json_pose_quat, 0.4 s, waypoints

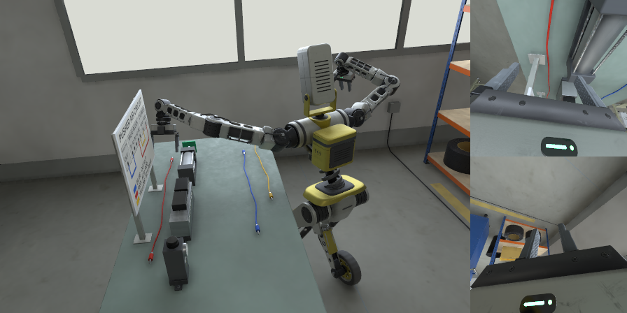R 351 -453 219, 15 -40 -91, 94 34 0, 38. L 339 675 152, -34 22 -91, -55 -84 0, 110. Base. Camera -1094 970 881, 79 -37 -49, -45 -89 -7
{"right": {"position": [0.351, -0.453, 0.219], "rotation": [0.177, 0.561, 0.799, -0.123], "gripper": 0.038}, "left": {"position": [0.339, 0.675, 0.152], "rotation": [0.058, -0.937, 0.280, 0.200], "gripper": 0.110}, "base": [0.000, 0.000, 0.000]}

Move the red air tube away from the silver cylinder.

{"right": {"rotation": [0.178, 0.560, 0.800, -0.124]}, "left": {"position": [0.339, 0.703, 0.086], "rotation": [0.054, -0.946, 0.242, 0.209], "gripper": 0.047}}
